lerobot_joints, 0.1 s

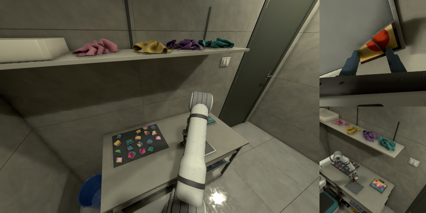R joints 41 52 99 0 30 -22, 481 -360 37, 0 0 -100, 32 95 0, 53. Torso joints 484. Base. Camera 5 115 824, 76 -32 -56, -39 -92 0
{"j1.pos": 40.6, "j2.pos": 51.6, "j3.pos": 98.6, "j4.pos": 0.2, "j5.pos": 29.7, "j6.pos": -22.1, "grip.pos": 48, "t1.pos": 484.0, "forward.pos": 0.0, "left.pos": 0.0, "turn_left.pos": 0.0}

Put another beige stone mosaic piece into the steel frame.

{"j1.pos": 40.5, "j2.pos": 51.8, "j3.pos": 98.8, "j4.pos": 0.2, "j5.pos": 29.3, "j6.pos": -22.0, "grip.pos": 43, "t1.pos": 484.0, "forward.pos": 0.1, "left.pos": 0.0, "turn_left.pos": 0.0}
